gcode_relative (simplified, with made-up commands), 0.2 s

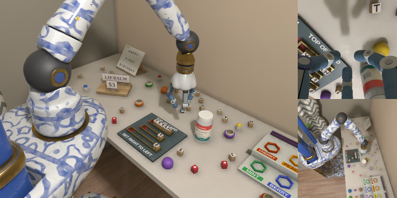R 399 -259 812, -2 0 -100, 0 -100 0, 27, tips 0 -21 146, 18 11 146, -19 10 147. Base. Camera -340 -463 1361, 75 34 -56, 42 -91 0

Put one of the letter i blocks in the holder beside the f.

G91 G1 X45.1 Y-32.1 Z-1.4 A-0.1 B0.0 C11.4 S26.8
